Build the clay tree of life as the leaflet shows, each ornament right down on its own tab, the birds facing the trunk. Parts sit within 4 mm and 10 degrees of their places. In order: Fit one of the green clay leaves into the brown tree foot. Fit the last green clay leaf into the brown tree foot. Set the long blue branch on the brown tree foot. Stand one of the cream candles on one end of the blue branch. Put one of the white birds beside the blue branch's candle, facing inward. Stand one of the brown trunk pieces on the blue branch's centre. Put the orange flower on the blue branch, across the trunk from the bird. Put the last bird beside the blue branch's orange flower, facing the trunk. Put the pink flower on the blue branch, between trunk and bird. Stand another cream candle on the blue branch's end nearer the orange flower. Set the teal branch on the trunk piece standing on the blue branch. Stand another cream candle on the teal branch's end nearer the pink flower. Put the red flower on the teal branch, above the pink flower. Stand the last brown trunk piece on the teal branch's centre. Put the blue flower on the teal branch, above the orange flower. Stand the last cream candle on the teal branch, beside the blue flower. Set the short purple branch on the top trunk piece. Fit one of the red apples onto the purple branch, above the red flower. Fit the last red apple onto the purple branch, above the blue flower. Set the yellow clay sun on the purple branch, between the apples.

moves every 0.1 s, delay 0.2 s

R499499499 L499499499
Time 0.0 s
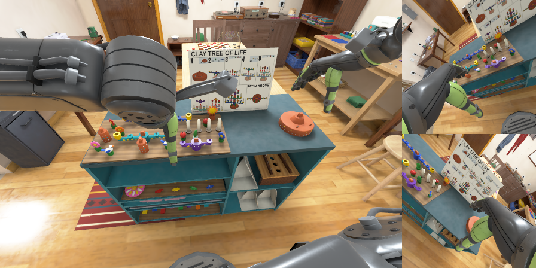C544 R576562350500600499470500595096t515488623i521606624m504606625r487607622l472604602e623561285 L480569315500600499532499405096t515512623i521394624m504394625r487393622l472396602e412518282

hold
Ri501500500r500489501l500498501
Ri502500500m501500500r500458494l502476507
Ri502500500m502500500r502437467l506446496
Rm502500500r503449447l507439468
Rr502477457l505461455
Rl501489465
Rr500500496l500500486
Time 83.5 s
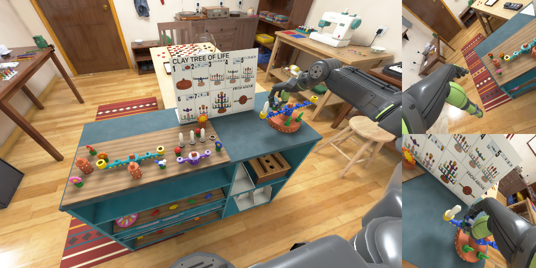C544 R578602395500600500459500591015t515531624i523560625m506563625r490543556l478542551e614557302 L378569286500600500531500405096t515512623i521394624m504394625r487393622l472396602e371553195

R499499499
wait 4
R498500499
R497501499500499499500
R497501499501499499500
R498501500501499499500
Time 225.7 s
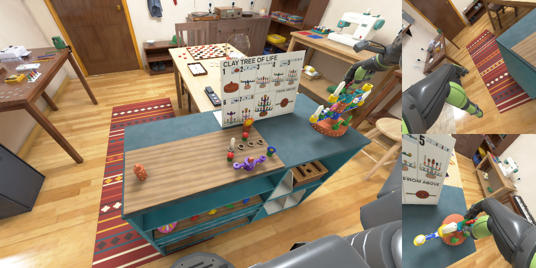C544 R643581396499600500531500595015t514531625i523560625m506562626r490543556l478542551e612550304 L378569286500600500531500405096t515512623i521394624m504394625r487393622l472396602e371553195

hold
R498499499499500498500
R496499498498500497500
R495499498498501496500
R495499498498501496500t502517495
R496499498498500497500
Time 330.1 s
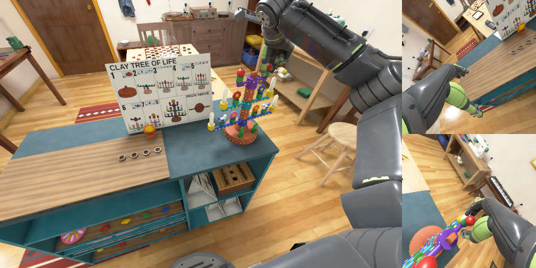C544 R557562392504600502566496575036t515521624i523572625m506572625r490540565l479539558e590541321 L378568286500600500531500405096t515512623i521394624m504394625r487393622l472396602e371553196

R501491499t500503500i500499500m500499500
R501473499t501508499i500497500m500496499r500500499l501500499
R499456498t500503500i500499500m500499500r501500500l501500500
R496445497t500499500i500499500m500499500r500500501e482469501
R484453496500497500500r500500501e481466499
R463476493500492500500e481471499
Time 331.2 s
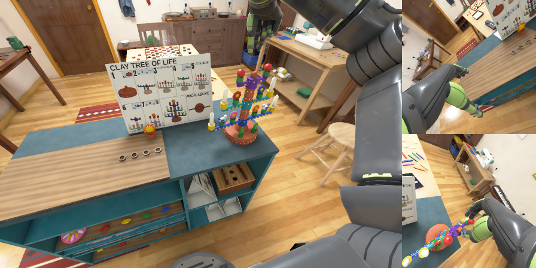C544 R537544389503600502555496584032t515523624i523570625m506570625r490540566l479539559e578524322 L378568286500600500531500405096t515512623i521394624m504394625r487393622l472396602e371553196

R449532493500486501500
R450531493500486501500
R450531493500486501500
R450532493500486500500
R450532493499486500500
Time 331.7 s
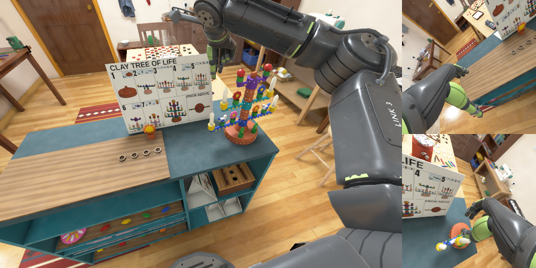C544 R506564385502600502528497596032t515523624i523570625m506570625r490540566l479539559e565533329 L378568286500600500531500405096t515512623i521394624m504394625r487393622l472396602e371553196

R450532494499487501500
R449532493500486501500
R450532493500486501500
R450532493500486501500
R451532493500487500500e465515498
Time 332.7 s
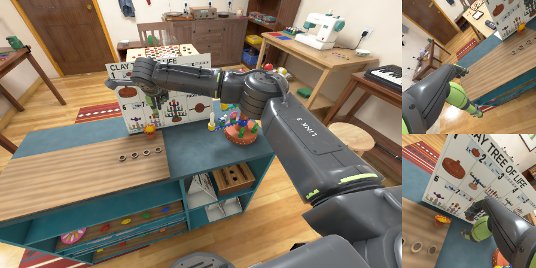C544 R453598377501600500481500598032t515523624i523570625m506570625r490540566l479539559e533549330 L379568286500600500531500405096t515512623i521394624m504394625r487393622l472396602e372553196

R489511498500497500500
R497504499500498500500
hold
hold
hold
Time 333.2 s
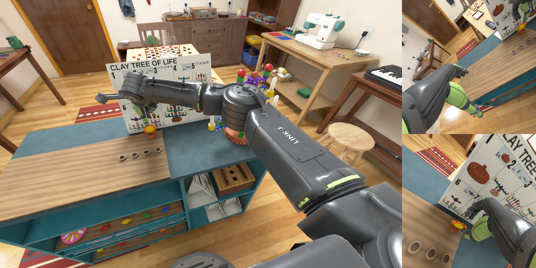C544 R443606376500600500471500596032t515523624i523570625m506570625r490540566l479539559e524554328 L379568286500600500531500405096t515512623i521394624m504394625r487393622l472396602e372553196

hold
R500512500t500503500i500499500m500499500
R500525501t501508498i500497499m500497499r500500498l500500499
R501528501t500503500i500499500m500499500r500500499l500499500e496512498
R502520501t500507498i500496499m500496499r500500498l500500499
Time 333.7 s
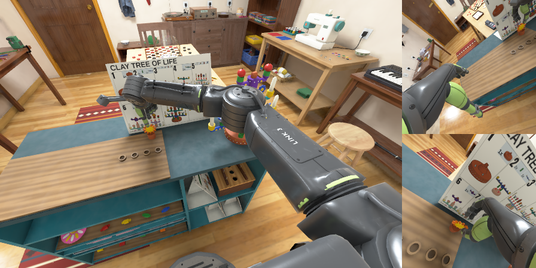C544 R443612376500600500471500596028t515526624i523569625m506569625r490540566l479539559e524558328 L379568286500600500531500405096t515512623i521394624m504394625r487393622l472396602e372553196

R502511499t500499500i500501500m500500501r500500501l500500501
R501503499t500497501i500500501
hold
Rm500501500
hold
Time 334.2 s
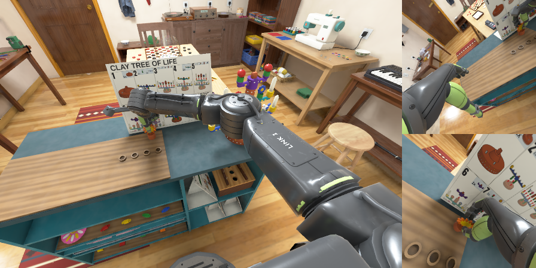C544 R443618376500600500471500596026t515527624i523568625m506568625r490540566l479539560e523560327 L379568286500600500531500405096t515512623i521394624m504394625r487393622l472396602e372553196

hold
Rt500505500i500494500m500495500
hold
Rt500505500i500493500m500495500
Rt500505500i500493500m500495500
Rt500504500i500493500m500495500
Rt500505500i500493499m500495500
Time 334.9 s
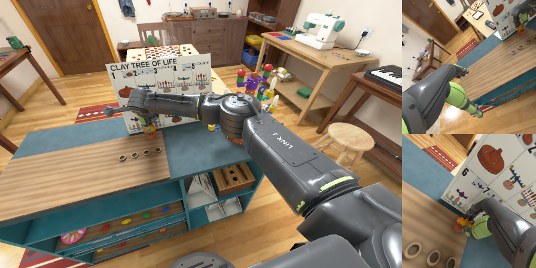C544 R443618376500600500471500596015t515531625i524560626m506562625r490540566l479539560e523560327 L379568286500600500531500405096t515512623i521394624m504394625r487393622l472396602e372553196

Rt500499500i500498499m500495500
Rt500502499i500497499m500499500
Rt501509497i499494498m500497498r500500499l500500499
Rt501517495i498491497m500495497r500500497l501500497
Rt502520493i498490496m499492496
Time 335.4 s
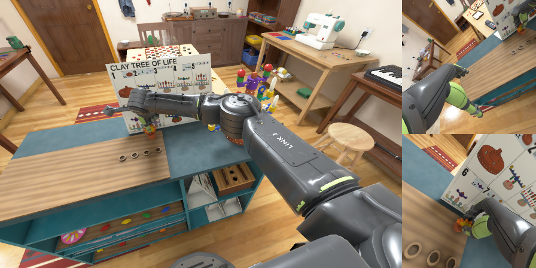C544 R443618376500600500471500596011t515531625i524557626m506558626r490540566l479539560e523560327 L379568286500600500531500405096t515512623i521394624m504394625r487393622l472396602e372553196

Rr500500497l501501497
Rt503519494r500500497l501500497
Rt503518494r500500497l500500498
Rr500500497l500500498
hold
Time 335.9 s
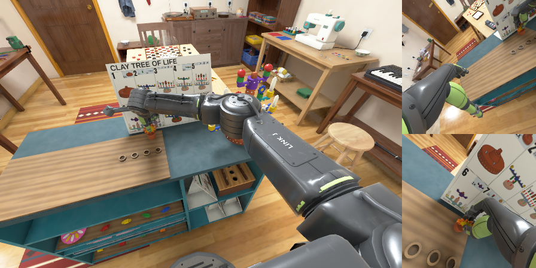C544 R443618376500600500471500596009t515533624i525556626m506558625r490540561l479539555e523560327 L379568286500600500531500405096t515512623i521394624m504394625r487393622l472396602e372553196

Rr500501497l500501498
R505490499
R512475500
R523461502500499500500i497490496r499501499l500501499
R536455502500498500500
R544454503e546475508
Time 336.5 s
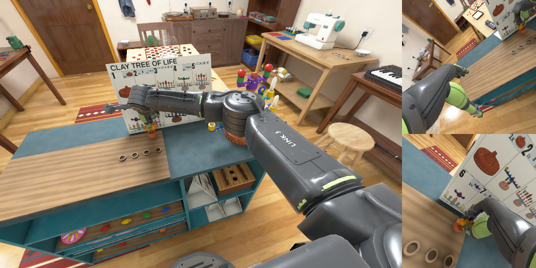C544 R445613376500600500471500596009t515533624i525556626m506558625r490541558l479540552e526558328 L379568286500600500531500405096t515512623i521394624m504394625r487393622l472396602e372553196

R547455503500498500500r500501499l500501499e546474505
R547457503499498500500
R547456504499498500500
R547458503
R548456503500498500500
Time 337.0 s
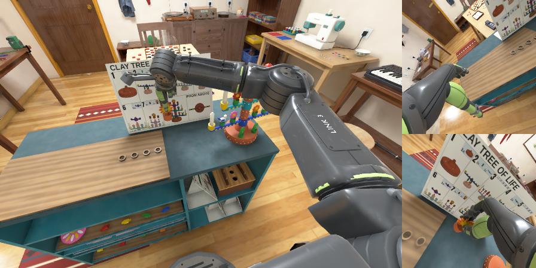C544 R467590379500600501468499595009t515533624i524556626m506558625r490542556l478542551e549545332 L379568286500600500531500405096t515512623i521394624m504394625r487393622l472396602e371553196

R548457503
R548457503499498500500e533483490
R547457503499498500500
R547457504500498500500
R548457504500498500500
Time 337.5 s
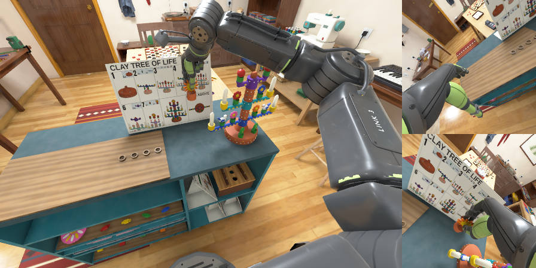C544 R494565381500600501464499593009t515533624i524556626m506558625r490542556l478542551e573536328 L378568286500600500531500405096t515512623i521394624m504394625r487393622l472396602e371553196

R548458503499498500500
R548457503499498500500
R547457503500498499500e514484488
R548459503500498499500e512484488
R550462503500498500500e510486489
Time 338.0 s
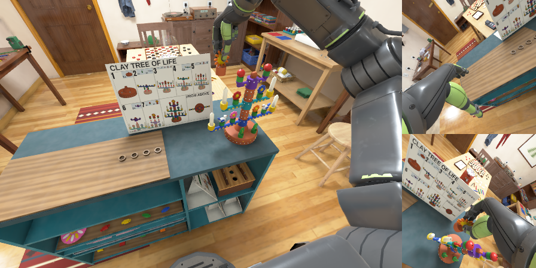C544 R517544384499600500461500592009t515533624i524556626m506558625r490542556l478542551e582531323 L378568286500600500531500405096t515512623i521394624m504394625r487393622l472396602e371553196

R546477503
R539499503
R527518502
R513527501
R503525500
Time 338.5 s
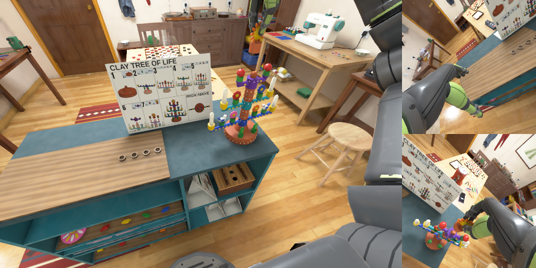C544 R543531387500600500459500591009t515533624i524556626m506558625r490542556l478542551e592529317 L378568286500600500531500405096t515512623i521394624m504394625r487393622l472396602e371553196

R499518499
R499510499
R500506499
R501503499
R501502499
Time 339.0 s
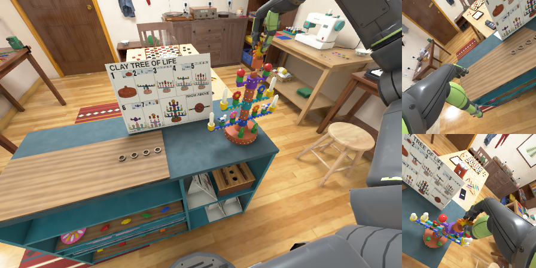C544 R544541387500600500459500591009t515533624i524556626m506558625r490542556l478542551e595534316 L378568286500600500531500405096t515512623i521394624m504394625r487393622l472396602e371553196

R501502499
hold
R500500499
R500500499
hold
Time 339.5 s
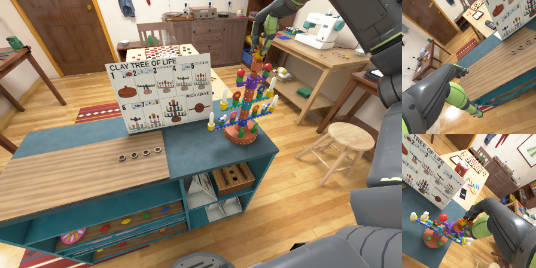C544 R544543387500600500459500591009t515533624i524556626m506558625r490542556l478542551e596535316 L378568286500600500531500405096t515512623i521394624m504394625r487393622l472396602e371553196

hold
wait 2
R500499499501501500500
R500501499501505501500
R500502499501506501500
R500502499
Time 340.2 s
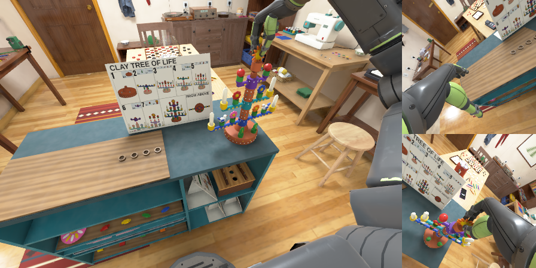C544 R544544387500600501459499591009t515533624i524556626m506558625r490542556l478542551e596535316 L378568286500600500531500405096t515512623i521394624m504394625r487393622l472396602e371553196

R500503499500501500500
R501504499
R501504499
R501504499
R501504499
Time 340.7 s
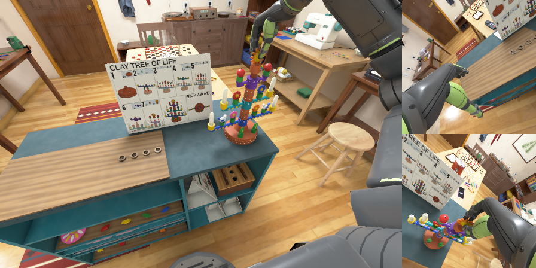C544 R544546387499600501465499594009t515533624i524556626m506558625r490542556l478542551e597536315 L378568286500600500531500405096t515512623i521394624m504394625r487393622l472396602e371553196

R501504499
R500504499
R500504499
R501504499
R501504500
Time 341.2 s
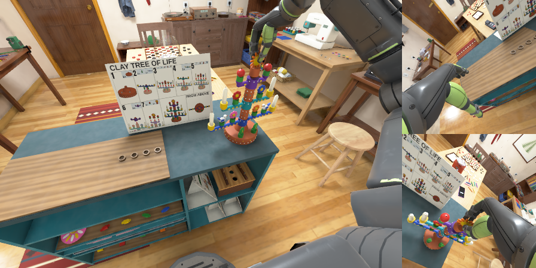C544 R544549387499600501465499594009t515533624i524556626m506558625r490542556l478542551e599538315 L378568286500600500531500405096t515512623i521394624m504394625r487393622l472396602e371553196

R500503500e502498498
hold
hold
hold
Rt502509497i499495498m500496498
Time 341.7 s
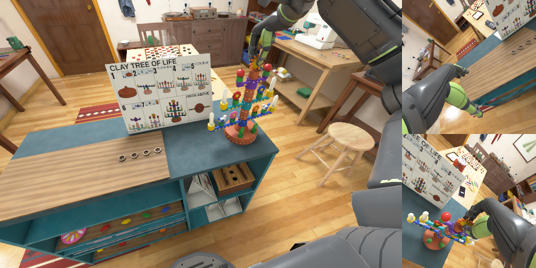C544 R544551387499600501465498594009t515533624i524556626m506558625r490542556l478542551e599538315 L378568286500600500531500405096t515512623i521394624m504394625r487393622l472396602e371553196

Rt500499500i500499500m500499500
Rt500498500i500502500m500502500
Rt500496500i500504500m500505500
Rt500493500i500510500m500509500r500499502l500499501
Ri500510500m500508500r500497503l501498505
R501499499t500498500i500507500r500499506l500499503
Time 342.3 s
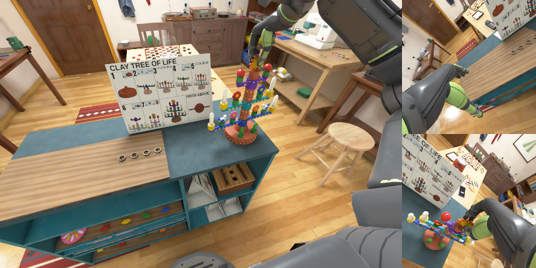C544 R544551387499600501465499594019t515528624i524561626m506563625r490542557l478542551e599538315 L378568286500600500531500405096t515512623i521394624m504394625r487393622l472396602e371553196

Ri500502500r500499504l501498505
Rr500500503l501499504
Rr500500502
Rr500500502l500500502
Rr500500502l500500502
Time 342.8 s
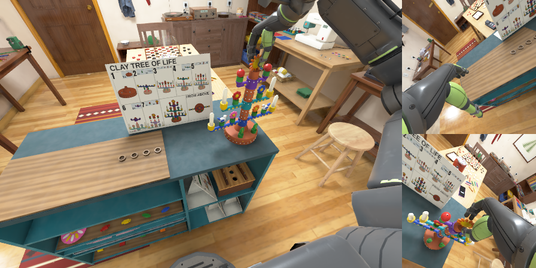C544 R544551387499600501465499594027t515526624i524567626m506568625r490540563l479539558e599538314 L378568286500600500531500405096t515512623i521394624m504394625r487393622l472396602e371553196

Rr500500502
Rr500500502
hold
R500491499t500488500i500512500m500511500
R501475498m500512500
R502465489
R503465473
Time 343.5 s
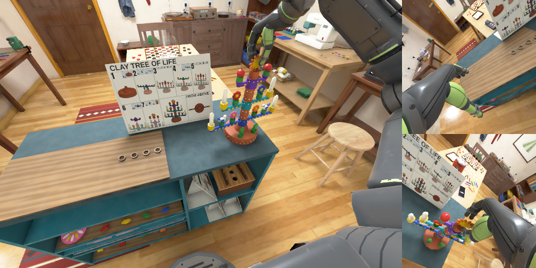C544 R544546387499600501465499594043t515518625i524576626m506576625r490540566l479539560e598536315 L378568286500600500531500405096t515512623i521394624m504394625r487393622l472396602e371553196

R505474458
R508486449
R508495447
R507500450499500500500e521504480
R506502455498500499500e518502481
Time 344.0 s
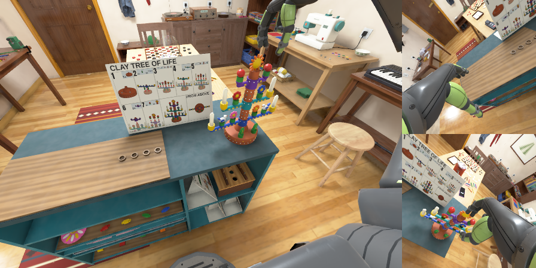C544 R547535369499600502465498594050t515514624i524579626m506580625r490540566l479539560e603533310 L378568286500600500531500405096t515512623i521394624m504394625r487393622l472396602e371553196

R505502462
R504501469
R504501476
R502501484
R501500493
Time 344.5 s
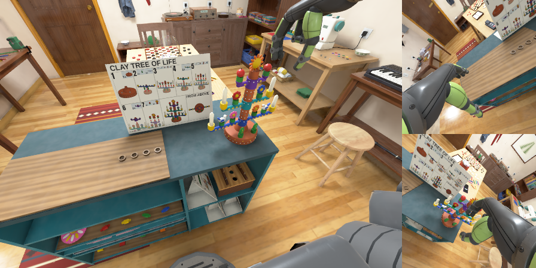C544 R550536347500600501465499594050t515514624i524579626m506580625r490540566l479539560e612536301 L378568286500600500531500405096t515512623i521394624m504394625r487393622l472396602e371553196

hold
hold
hold
hold
hold
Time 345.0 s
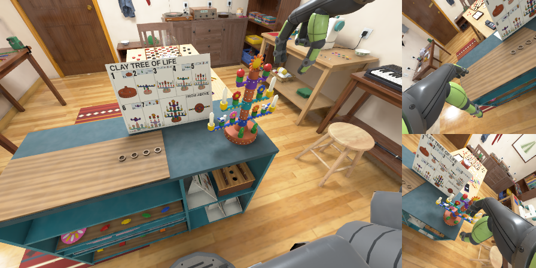C544 R550536345500600500465500594050t515514624i524579626m506580625r490540566l479539560e613536300 L378568286500600500531500405096t515512623i521394624m504394625r487393622l472396602e371553196

R499500501
hold
R500499500
hold
hold
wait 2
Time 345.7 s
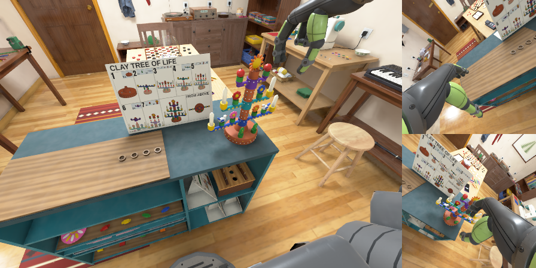C544 R550536345500600500465500594050t515514624i524579626m506580625r490540566l479539560e613536300 L378568286500600500531500405096t515512623i521394624m504394625r487393622l472396602e371553196

hold
hold
hold
hold
hold
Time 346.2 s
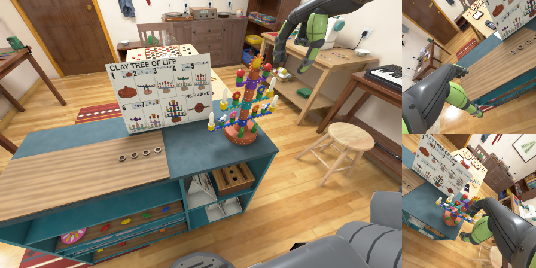C544 R550536345500600500465500594050t515514624i524579626m506580625r490540566l479539560e613536300 L378568286500600500531500405096t515512623i521394624m504394625r487393622l472396602e371553196

done
